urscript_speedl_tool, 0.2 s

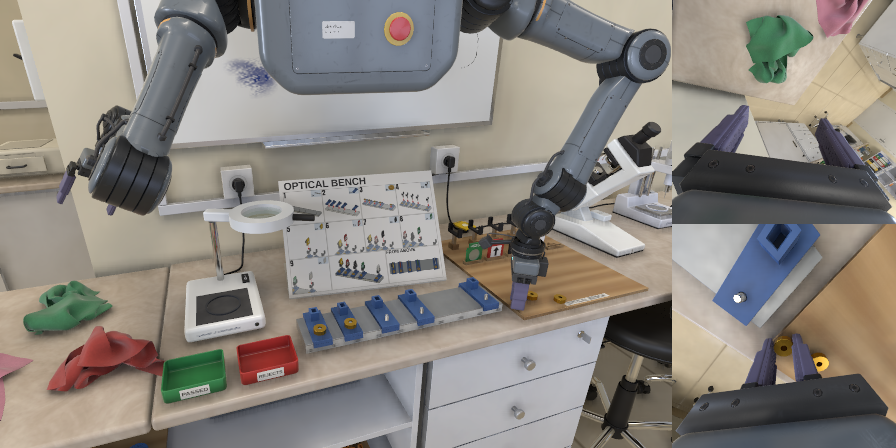R 417 537 804, 0 100 0, 34 0 94, 26. L -583 306 883, -56 82 -8, -65 -50 -58, 94. Base. Camera 562, -1 39 92, 100 2 0

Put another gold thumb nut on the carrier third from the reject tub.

speedl(in_tool([0.024, -0.019, -0.059, 0.16, -0.22, -0.26]), a=5) # right
rq_move(255) # right
speedl(in_tool([0.000, 0.000, 0.000, 0.00, 0.00, 0.00]), a=5) # left
rq_move(0) # left
set_base([0.000, 0.000, 0.00])
